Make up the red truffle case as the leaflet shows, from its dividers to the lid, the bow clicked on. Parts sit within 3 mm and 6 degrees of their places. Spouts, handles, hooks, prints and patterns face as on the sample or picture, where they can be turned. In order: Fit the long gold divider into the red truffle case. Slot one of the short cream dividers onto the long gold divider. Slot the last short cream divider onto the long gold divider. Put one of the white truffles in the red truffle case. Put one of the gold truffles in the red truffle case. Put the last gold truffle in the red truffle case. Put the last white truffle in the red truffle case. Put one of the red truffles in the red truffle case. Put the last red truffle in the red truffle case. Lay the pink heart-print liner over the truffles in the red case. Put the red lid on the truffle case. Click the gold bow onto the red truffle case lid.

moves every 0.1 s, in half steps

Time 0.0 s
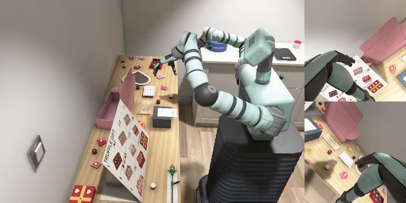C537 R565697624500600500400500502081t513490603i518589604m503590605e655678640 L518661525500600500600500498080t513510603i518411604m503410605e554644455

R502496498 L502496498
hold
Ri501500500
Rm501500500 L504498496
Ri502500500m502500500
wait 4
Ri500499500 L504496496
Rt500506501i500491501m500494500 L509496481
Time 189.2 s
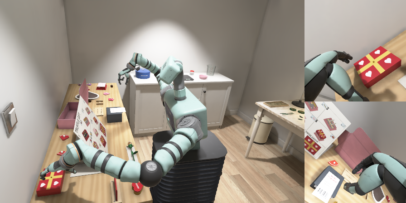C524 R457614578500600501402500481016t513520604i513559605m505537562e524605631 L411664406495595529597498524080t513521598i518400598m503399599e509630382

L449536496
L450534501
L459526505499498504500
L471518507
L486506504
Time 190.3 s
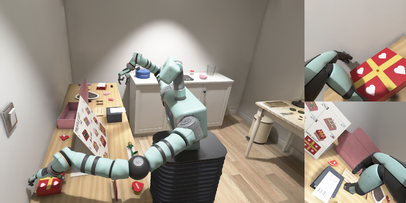C524 R457614578500600500402500481016t513520604i513559605m505537562e524605631 L398674406493595529597500525080t513521598i518400598m503399599e498635393

L496516522
L494520528
L495522532
L496520528
L497516524
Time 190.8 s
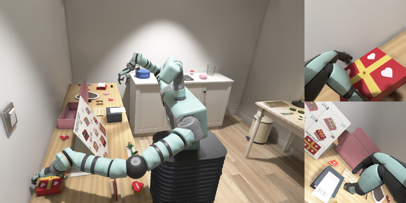C524 R457615578500600501402500481016t513520604i513559605m505537562e524605631 L396680414493596529597500525080t513521598i518400598m503399599e496638397

L499514520
L499512518499502502500
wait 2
L502496499
hold
Lt500498501i500505503m500503502
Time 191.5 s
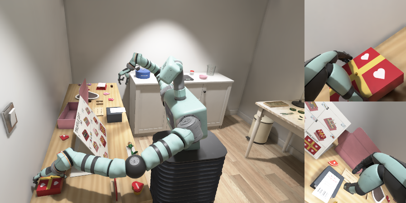C524 R457614578500600500402500481016t513520604i513559605m505537562e524605631 L395683417492596528597501524080t513521598i518400598m503399599e495639399

Lt500495503i500507504m500505503
Li500507504
Li500506503m500505503
Li500505503m500505503
Lt500502499i500501500m500505503
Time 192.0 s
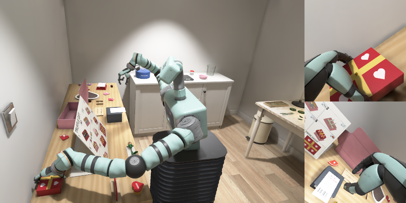C524 R457615578500600500402500481016t513520604i513559605m505537562e524605631 L395683417492596528597501524080t512517600i518407602m503406603e495639399

Lt500503498m500505503
Lm500505501
Lm500505501
Lm500505500
Li500499499m500505500
Li500500499m500499500
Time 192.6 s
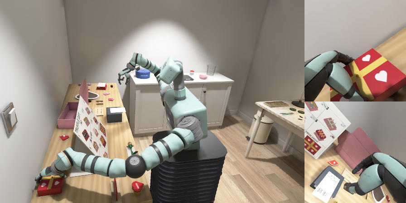C524 R457615578500600500402500481016t513520604i513559605m505537562e524605631 L395683417492596528597501524080t513520598i518408603m503414605e495639399

Lt500495502i500505502m500500501
Lt500492503i499508502m500502500
Lt500493503i499506502
L504490495m500503500
L506480485i500505502m500504501
L513478466t499495501i500507502
L523482446i500508503m501506501
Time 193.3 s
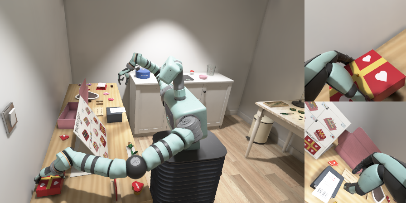C524 R457615578500600500402500481016t513520604i513559605m505537562e524605631 L396680413492596528597501524080t513516600i518410604m503413606e497638396

L540478438
L557468445
L571454468e557476437
L579446491
L584442503501500498500
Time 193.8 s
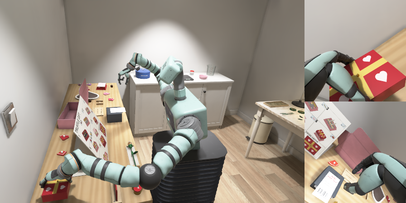C524 R457614578500600500402500481016t513520604i513559605m505537562e524605631 L412671402492596528597501524080t513516600i519411604m504413606e511633381

L584440505
L583440507
L583440507
L583440508
L582440510
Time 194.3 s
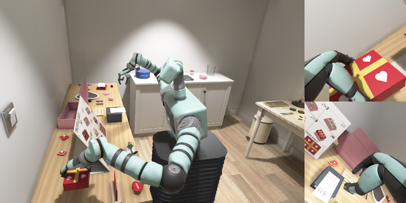C524 R457614578500600501402500481016t513520604i513559605m505537562e524605631 L434655404492596528597501525080t513516600i519411604m504414606e530622369

L581438516
L576436525
L571434536
L564434547
L554438552
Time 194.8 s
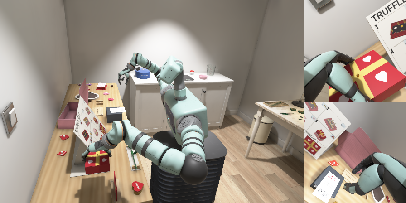C524 R457614578500600501402500481016t513520604i513559605m505537562e524605631 L454639412492596528597501525080t513516600i519411604m504414606e544608367

L543446554
L529458543
L519472530
L510484515
hold
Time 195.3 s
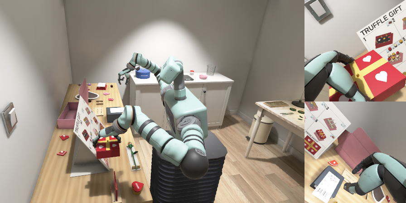C524 R457615578500600501402500481016t513520604i513559605m505537562e524605631 L461630422492596528597500525080t513516600i519411604m504413606e543604368

L502496501
hold
hold
B500497500
B500493500
B500488501
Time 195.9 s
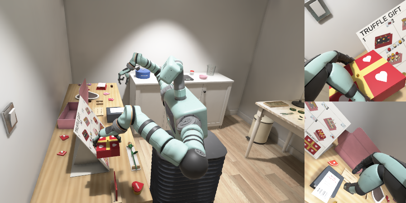C524 R457614578500600501402500481016t513520604i513559605m505537562e524605632 L461630423492595529597500524080t513516600i519411604m504413606e543604369

B500482501
B501477501
B501472502
B501468502
B500463502
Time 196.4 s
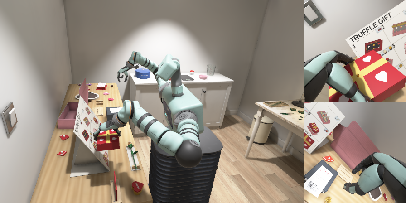C524 R453614591500600501402500481016t513520604i513559605m505537562e520605645 L458630436492596529597500525080t513516600i519411604m504413606e541604382

B501459502
B501454502
B501450503
B501447503
B501444503
